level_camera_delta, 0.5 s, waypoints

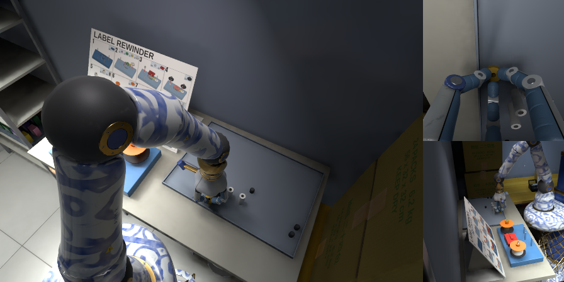R 22 725 347, 0 100 0, 84 0 54, 12, tips 0 -12 148, 12 8 148, -13 7 147. Camera 756, 3 79 61, 100 -4 0

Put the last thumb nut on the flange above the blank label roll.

R508501514500500500488t500506497i492494496m506497497
